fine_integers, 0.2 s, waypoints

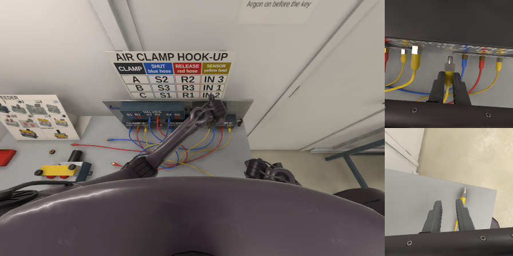R 241 -315 97, 11 -36 -93, -96 -28 -1, 22. L 491 -97 178, 30 0 -95, 0 -100 0, 13. Base. Head 0 60. Camera 120 -3 778, 50 0 -87, 0 -100 0
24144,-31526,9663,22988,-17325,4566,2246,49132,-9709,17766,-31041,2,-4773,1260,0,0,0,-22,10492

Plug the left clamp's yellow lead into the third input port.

21850,-32015,6997,20619,-20253,3528,2246,49052,-9712,17708,-31041,0,-4776,46,-8,65,3,-43,10463
